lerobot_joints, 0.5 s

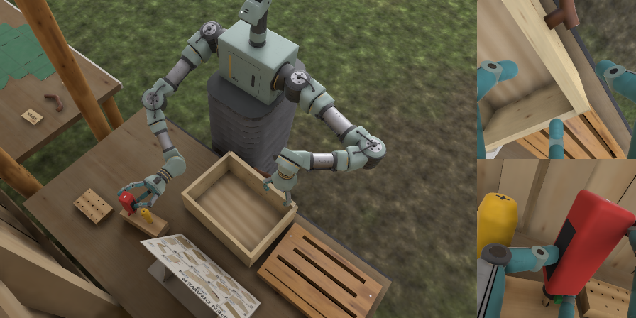R joints 72 9 -110 71 0 -81 -120, 744 -19 919, 100 3 0, 3 -99 -13, 78, tips 0 -4 136, 59 42 148, -45 46 150. L joints 82 80 -79 129 128 -114 82, 342 386 946, 0 -1 -100, -100 7 0, 89, tips 0 53 146, 45 -27 146, -45 -26 146. Torso joints 352. Base. Camera 911 605 2141, -41 -31 -86, -63 78 2
{"right_j1.pos": 71.7, "right_j2.pos": 8.8, "right_j3.pos": -109.8, "right_j4.pos": 70.5, "right_j5.pos": 0.3, "right_j6.pos": -81.4, "right_j7.pos": -120.4, "right_grip.pos": 55, "right_thumb_x.pos": 0.0, "right_thumb_y.pos": -4.4, "right_thumb_z.pos": 136.1, "right_index_x.pos": 59.4, "right_index_y.pos": 41.5, "right_index_z.pos": 148.2, "right_middle_x.pos": -44.8, "right_middle_y.pos": 46.3, "right_middle_z.pos": 149.7, "left_j1.pos": 81.6, "left_j2.pos": 80.3, "left_j3.pos": -78.7, "left_j4.pos": 128.6, "left_j5.pos": 128.4, "left_j6.pos": -113.8, "left_j7.pos": 81.7, "left_grip.pos": 63, "left_thumb_x.pos": 0.0, "left_thumb_y.pos": 52.9, "left_thumb_z.pos": 146.3, "left_index_x.pos": 45.2, "left_index_y.pos": -26.5, "left_index_z.pos": 146.5, "left_middle_x.pos": -45.3, "left_middle_y.pos": -26.3, "left_middle_z.pos": 146.3, "t1.pos": 352.1, "forward.pos": 0.0, "left.pos": 0.0, "turn_left.pos": 0.0}

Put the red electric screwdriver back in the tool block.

{"right_j1.pos": 71.8, "right_j2.pos": 9.0, "right_j3.pos": -109.7, "right_j4.pos": 71.1, "right_j5.pos": 0.5, "right_j6.pos": -81.7, "right_j7.pos": -120.6, "right_grip.pos": 67, "right_thumb_x.pos": 0.0, "right_thumb_y.pos": -26.4, "right_thumb_z.pos": 138.1, "right_index_x.pos": 73.4, "right_index_y.pos": 47.5, "right_index_z.pos": 144.2, "right_middle_x.pos": -54.9, "right_middle_y.pos": 46.2, "right_middle_z.pos": 150.7, "left_j1.pos": 81.6, "left_j2.pos": 80.3, "left_j3.pos": -78.7, "left_j4.pos": 128.6, "left_j5.pos": 128.4, "left_j6.pos": -113.8, "left_j7.pos": 81.7, "left_grip.pos": 63, "left_thumb_x.pos": 0.0, "left_thumb_y.pos": 53.1, "left_thumb_z.pos": 146.3, "left_index_x.pos": 45.2, "left_index_y.pos": -26.3, "left_index_z.pos": 146.3, "left_middle_x.pos": -45.0, "left_middle_y.pos": -26.4, "left_middle_z.pos": 146.1, "t1.pos": 352.1, "forward.pos": 0.0, "left.pos": 0.0, "turn_left.pos": 0.0}
